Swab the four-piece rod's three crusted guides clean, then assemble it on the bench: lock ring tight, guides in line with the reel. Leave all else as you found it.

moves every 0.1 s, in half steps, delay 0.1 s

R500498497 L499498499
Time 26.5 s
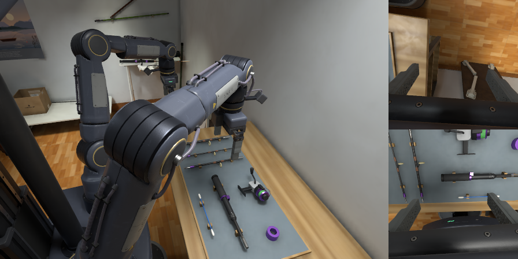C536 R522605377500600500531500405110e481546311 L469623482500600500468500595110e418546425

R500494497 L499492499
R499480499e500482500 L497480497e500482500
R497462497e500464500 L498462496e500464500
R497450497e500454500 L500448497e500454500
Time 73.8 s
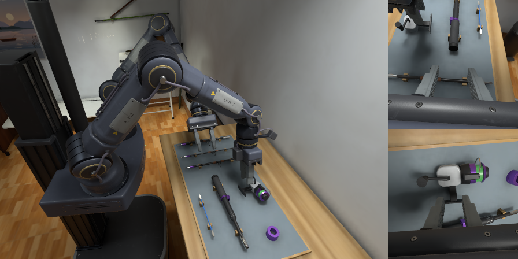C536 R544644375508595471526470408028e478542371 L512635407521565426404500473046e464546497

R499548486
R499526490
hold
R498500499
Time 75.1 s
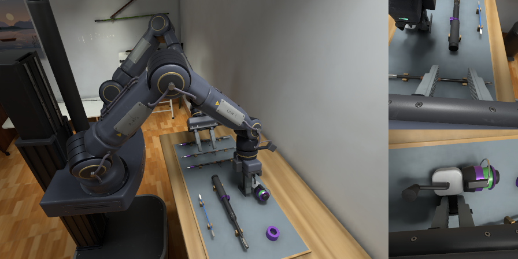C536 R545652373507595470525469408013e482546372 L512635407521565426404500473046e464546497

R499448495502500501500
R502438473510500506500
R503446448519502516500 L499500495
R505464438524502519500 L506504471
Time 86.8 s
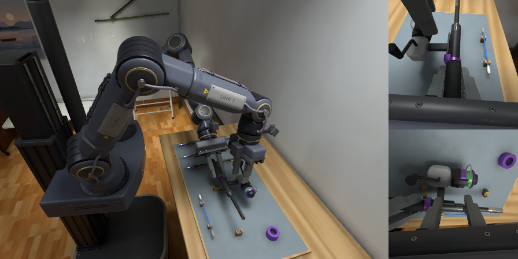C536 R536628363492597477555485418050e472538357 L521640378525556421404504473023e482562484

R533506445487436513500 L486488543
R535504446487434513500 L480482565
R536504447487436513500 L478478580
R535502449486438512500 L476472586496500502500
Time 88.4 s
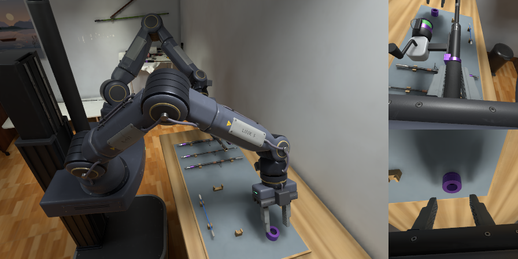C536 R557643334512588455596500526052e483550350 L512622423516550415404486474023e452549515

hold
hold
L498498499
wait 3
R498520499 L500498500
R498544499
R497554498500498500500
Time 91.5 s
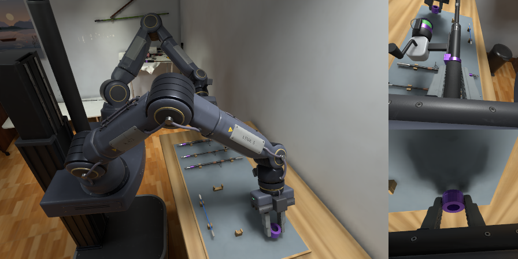C536 R557645335514588455596499527034e482548350 L511620428515549414405484474023e448547517

R477412608516478489500 L484468574493502508500
R475426627519474488500 L483468579493500508500
R473432638520472486500 L483468579493500508500
R474434636520472486500 L484468577493500508500
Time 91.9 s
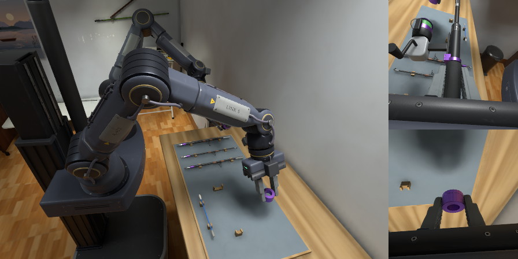C536 R553628357527591469590488542034e470538351 L507614444512546412406478475023e438544519

R474430641523472486500 L483466579493500508500
R473432635522472487500 L483468579494500506500e471496510
R473432635522472487500 L484468577493502508500e475500511
R471432639523472486500 L483468579493502508500e480502509
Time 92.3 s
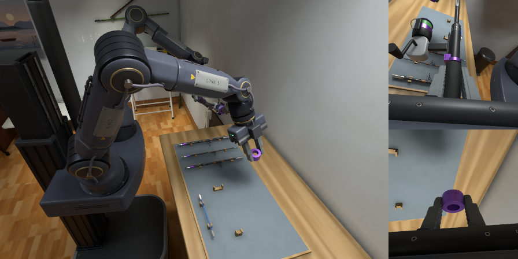C536 R547614386540591490578472556034e461532353 L504608460509543410407471477023e431542520

R470432636524468484500 L484468577493500508500e483502506
R465428636527464481500 L484468577493500508500e486502508
R460430637534456478500 L484468574493500508500e491506511
R453428637540446473500 L483468576493500508500
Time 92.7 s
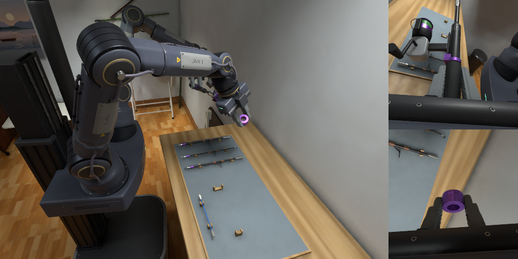C536 R542601411549586512562455565034e457530353 L502602475507539408409466479023e429542521

R446432629546438469500 L484468577493500508500
R445440612549436469500 L485468572494502506500
R449450589546440469500 L487472564494502506500
R453456570543446472500 L489474557494500506500
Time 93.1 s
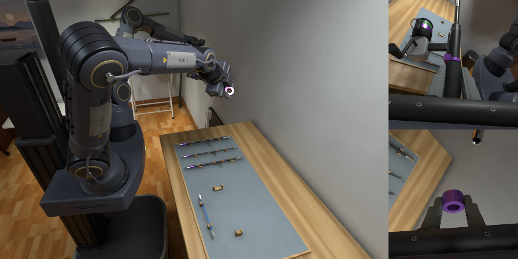C536 R531588439550565557522426564034e453530346 L498596491504536407411460481023e427544523

R451460562540448473500 L489478549495500504500
R448458560543444472500 L490480543495500504500
R449456554543446472500 L491484534
R459460541538454476500 L494490517
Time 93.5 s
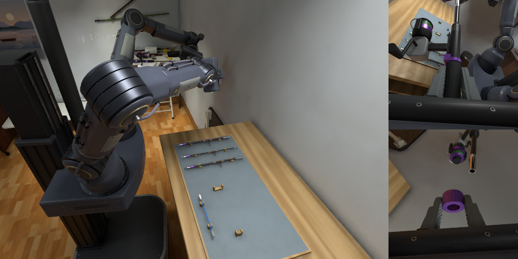C536 R519578455528531591480409537034e475552329 L496591503502533406412455482023e428547526

R469472528526468483500
R482486515514482492500
hold
hold
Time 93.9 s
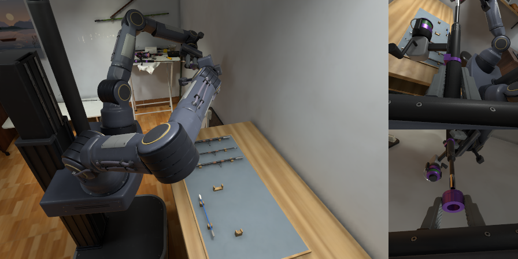C536 R514573460511514598466408518034e486568327 L496590505502533405413455482023e428547526

hold
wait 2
R499500495 L499496497
hold
hold
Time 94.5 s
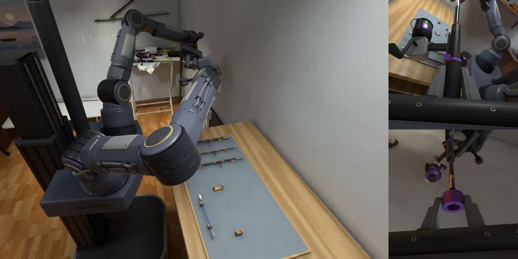C536 R514574460511515598466408518034e486568327 L496590505502533405413455482023e428547526

hold
L504492474
L512486449
L524472417
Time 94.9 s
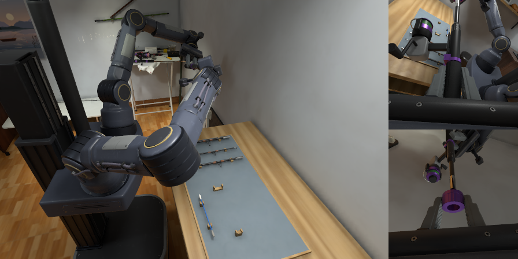C536 R514574460511515598466408518034e486568327 L497590502502532405413455482023e428545525

L534464401e504482477
L528468414e506488483
L519478441e506494490
L513484463e506496494
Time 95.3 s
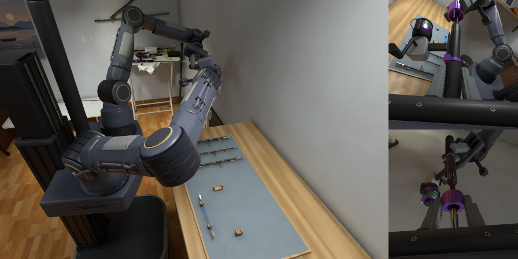C536 R515574460511515598466408518034e486568327 L503584484502533406413455482023e429542521

L511486467
R498498496501502498500 L512486461
R498496496501502503500 L513486459
R499492495496508519500 L507490476504498489500
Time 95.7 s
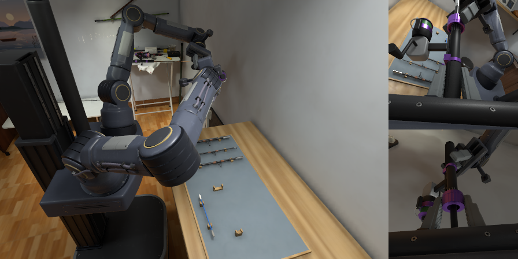C536 R514574460512514598466408518034e486568327 L506582477502532405413455482023e430541519

R498488496488516539500 L500498496510492476500
R492492502479524567500 L499502502515486460500
R492494502472530586500 L501504503521482450500
R493496500468534600500 L502504504524480444500
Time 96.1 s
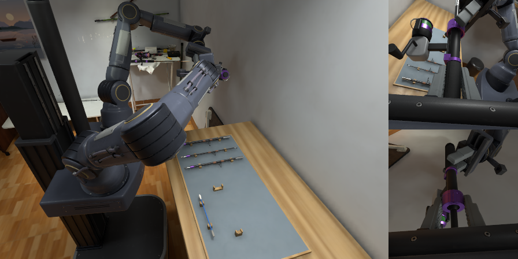C536 R515574459516532593501405533034e473547334 L506581476515537408407474474023e422535514

R490498501465536605500 L505504503526478441500
R490500501465536605500 L507504504526478441500
R489500503463536608500 L506502506527476439500
R489500503463534608500 L504500505527476439500
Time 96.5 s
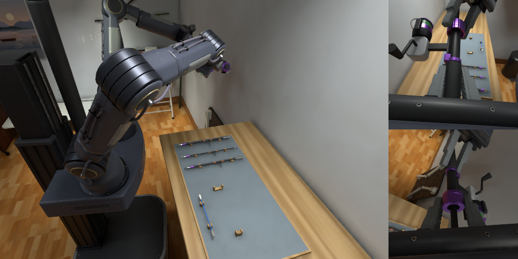C536 R514574459503563577570443544034e470538350 L507581476544538418410519461023e411528501

R489500503463534608500 L504500505526476441500
R490498501463534608500 L505500503526476441500
R490496501463534608500 L504498505527478439500
R490494501463536608500 L502498504527478439500
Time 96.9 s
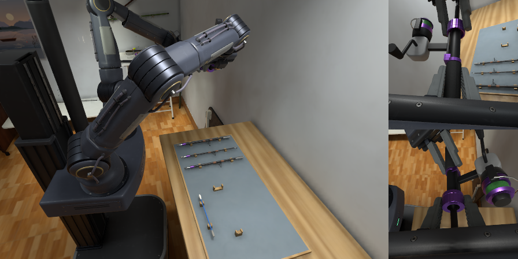C536 R514575459472572563595510531034e479543363 L508581477567528431430555454023e406525492

R490494501464534607500 L502496504526478441500
R492492502465534605500 L501496503525478443500
R493492503464534607500 L501496503524478440500
R495492501461536607500 L502496501523478439500
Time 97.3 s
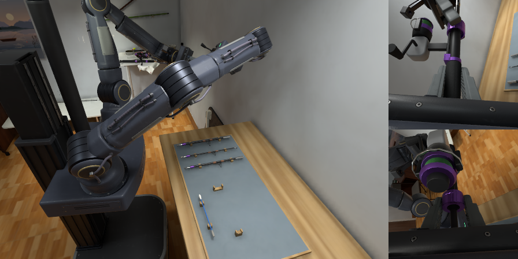C536 R513574459438554558564577497034e490555375 L509580478584506446468585459023e404524489

R496492502463536608500 L500496500524480440500
R496494502465536605500 L498494499524480440500
R499496502463536604500 L497494498524480437500e565556609
R499498502462536606500 L498494496524480437500
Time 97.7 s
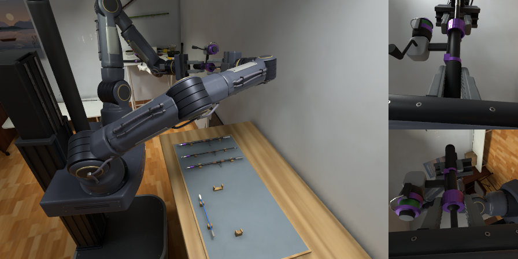C536 R513573459427517566491593465034e495562371 L509580478587477457512595473023e412529503

R501500503462536606500 L496494495523480439500
R500502500461536607500 L494494494524480437500
R502504501461534605500 L495492492522482436500
R502502501462534603500 L494492494521482438500
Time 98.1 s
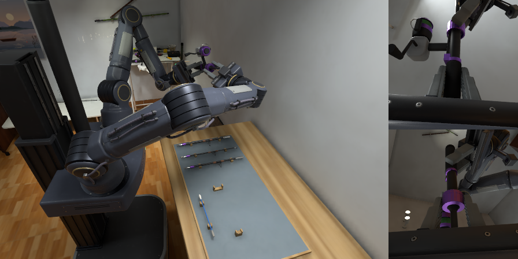C536 R513573460449484584418538457034e491558354 L508579478574444462559581496023e432549527

R500502500462534603500 L492490493521482438500
R500500500461534605500 L492490493522482436500e554580539
R501500498462534603500 L493490491521480438500e532588547
R502500501462534603500 L494490494520480440500e515594549
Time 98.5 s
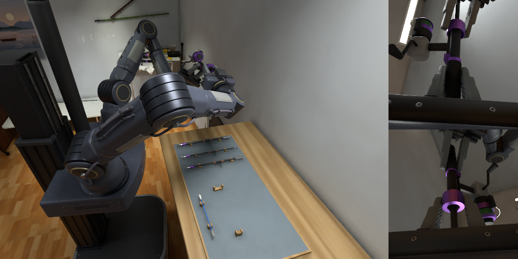C536 R514573460485483597411460480034e478546346 L508579478550423459587547516023e442565536

R501500503463530597500 L493492496521482442500e511580537
R498500503469524575500 L495492497516484454500e506558525
R498500503476516556500 L496492495512488468500e502542515
R498502503486508527500 L499494495507494485500e499524509
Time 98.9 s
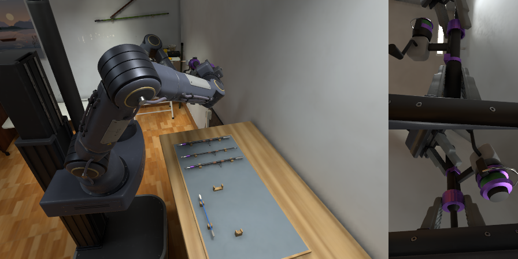C536 R514573460509505599451413509034e464536346 L507578478524415453595510531023e444579542

R496500502492502509500 L499494495
hold
L499494495500500500500
R495500504498498496514
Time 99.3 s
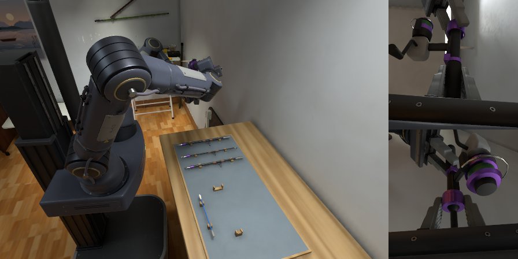C536 R514574460511510599460409513034e463535347 L507578477522415452594506533023e443581542

R494502506
R493502508498498492500
R501492491506496478500 L498496496496504511500
R507484469515490460500 L498500499491508523500
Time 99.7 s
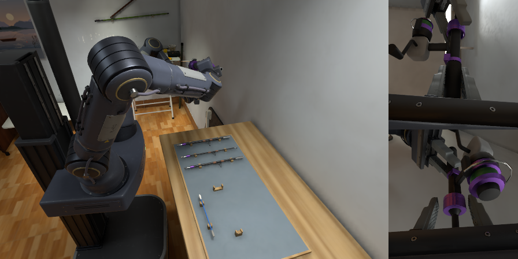C536 R514574461510510599457411513048e464535347 L507577477522415452594506533023e443580542

R511484455523482434500 L500500500486512538500
R509486458531474414500 L501500498482516550500
R502492478535470402500 L501500498478518557500
R496498495536468398500 L501500498477518558500
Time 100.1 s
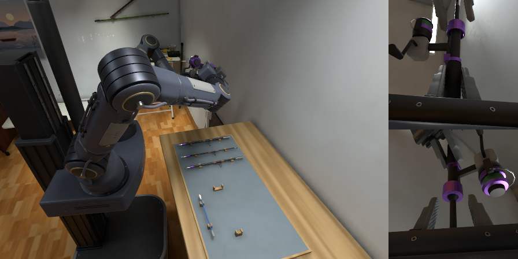C536 R516571453496490599419442491048e474543343 L507578477543420458590537522023e437573542

R492500502537468396500 L500500500478518559500
R493500500536468398500 L500502500479518558500
R494500499536468398500 L501500498479518558500
R494500499536468398500 L501500498478518557500
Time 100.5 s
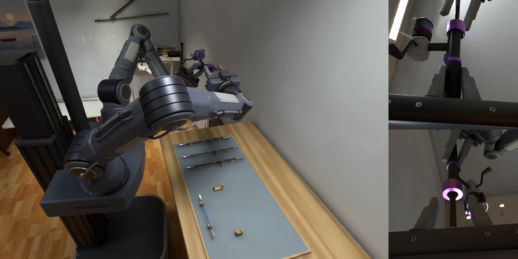C536 R515572454466481592406506466048e485553347 L508579477566435462572570506023e428562538

R495498497536468398500 L501500498477518558500
R495498497536470401500 L500502500478516557500
R495498497538468397500 L501500498478518559500
R495498497537468399500 L498500499478518559500
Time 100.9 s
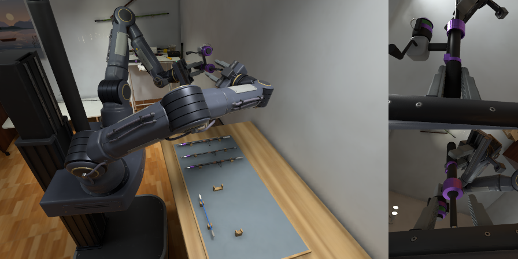C536 R515572454436496577446573459048e494561357 L509579478583461461536592486023e416541523

R497498498536468398500 L498498499478518559500
R497500498537468399500 L497498498477518558500
R498502496537468399500 L498500499477518558500
R499502497536468398500 L497500501477518558500
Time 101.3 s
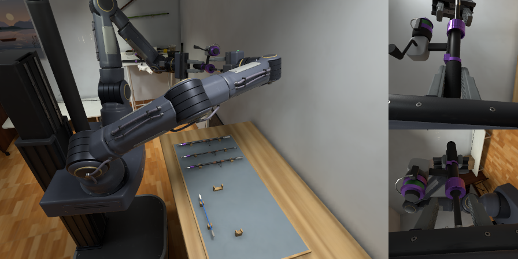C536 R514572453429532563527595482048e493559369 L509580478588496452487594468023e407524487

R498502499537468396500 L496498500476518560500e501490452
R498502499536470400500 L494500499475516557500
R501502498536468398500 L497500498474518559500
R501502498536470398500 L497498498475518557500
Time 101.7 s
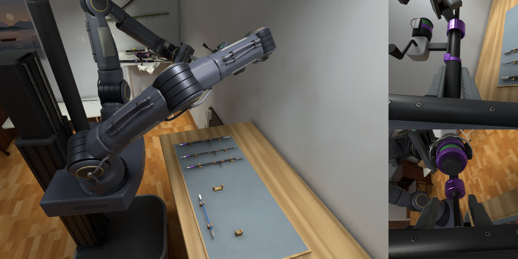C536 R515573453451561562584552515048e485548364 L508581478577523440446574459023e407522482

R500500500537468396500 L498500499477518558500
R501498498536468398500 L496502495477518558500
R503496499535470399500 L496502495475516557500
R503494499536470398500 L496502495477516558500
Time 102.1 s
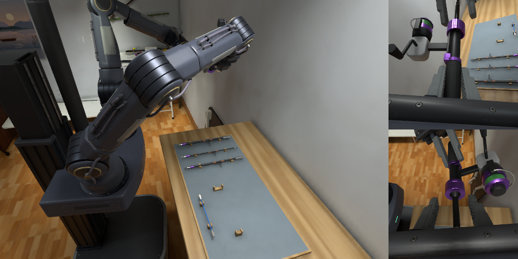C536 R515573453485568571589477540048e472540350 L508581477553540426416537459023e409528501

R502490497537470399500e463502422 L492500493478518557500
R503488495538468397500e484524418 L494498494477518558500
R499492506537468399500e515548428 L494498494478518557500
R493500524536470405500 L494496494477516554500
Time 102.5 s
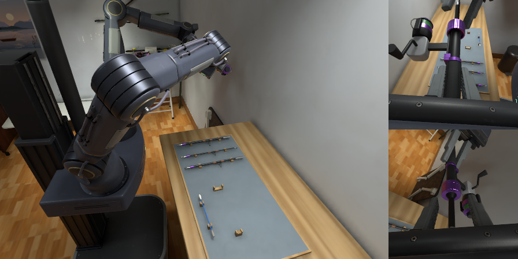C536 R516572453509552585548423542048e467541338 L507582477529544415406499467023e415536516

R490506532529476424500 L493494496482514543500
R491510530521482445500 L495492497484510530500
R493506519511488469500 L497494498491504515500
hold
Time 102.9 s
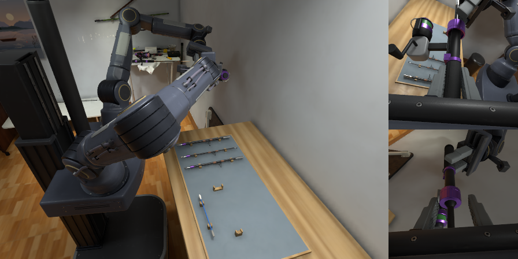C536 R515574459514524596488404526048e480557329 L507581476505538408409463480023e426545525

hold
hold
R499500497499502502460
R499498497498502503460 L498498499501500498500
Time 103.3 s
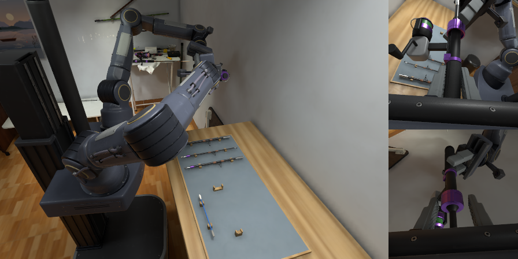C536 R515574460514523596486404525048e480557329 L507581476505537407410462480023e426545525

R498494496494508517460 L498500499504498489500e490498501
R496492495486514538500 L500500500509494477500
R493496496477522566500 L500500500515488463500
R492496498469528586463 L502504501521482450500
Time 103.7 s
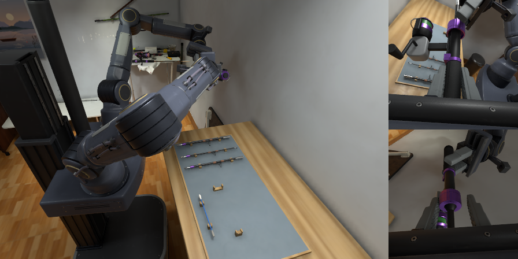C536 R515574459515533593506406532034e473547334 L507581476511540409407473476023e421542523

R492498498465532598500 L503504502525480443500
R491500499463532604500 L505504503526478441500
R491502499463532604500 L506502506528478442500
R491502499465530605500 L504500505528478442500
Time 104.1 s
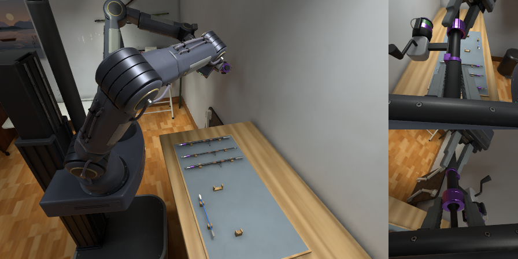C536 R514574459504559581563436543033e469538346 L507581476537541417407510464023e412534513

R490502497465530605500 L502498504528478442500
R490500497464530607500 L502496504527478439500
R490498497463530604500 L501496505527480439500
R492496498462530606500 L500496504527480439500
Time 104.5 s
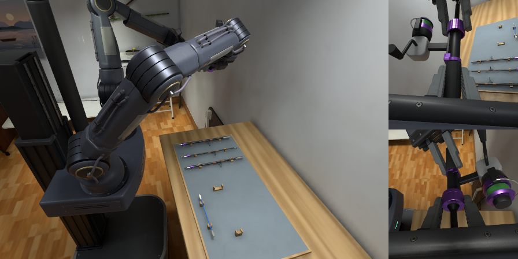C536 R513575459467568566594518528033e481545365 L508581477568530433431558456023e408523484

R492496498464530607500 L499496502526480441500e499494471
R494496499465530605500 L499498502524480440500
R494494499464530602500 L500498500524482440500
R496492500464532602500 L500496500524482440500
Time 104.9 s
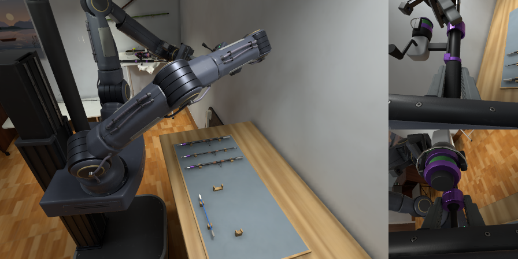C536 R513575459437548561558581496033e491556373 L509580477585507447468587461023e408523484

R496492500464532607500 L498496499525482438500
R497494501465532605500 L498496499523482439500
R499494502464532602500 L497496498522482441500
R499494502464532602500 L498496496522482441500e538606663
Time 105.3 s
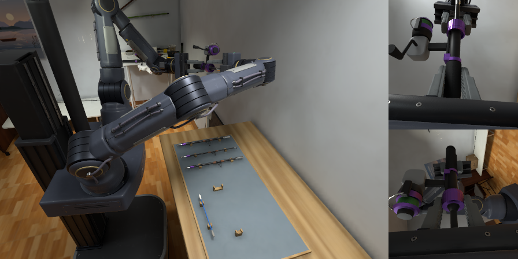C536 R512574459429513569483593466033e494561367 L509579478588477457513596476023e410533512

R500498500464534602500 L496496495523482439500
R500498500464534602500 L496494495524482437500
R500498500463534604500 L494494494524480437500
R502500501464532602500 L494492494523480439500
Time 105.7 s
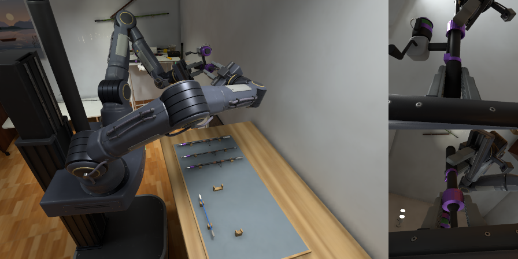C536 R513573459448486584420544459033e490557355 L508579478576447462555583494023e422557536

R502498501464532602500 L493492496523480439500e559594545
R502498501465532601500 L494492494522482441500
R502498501465532598500 L494492494521482442500
R502496501467528590500 L496492495518482446500
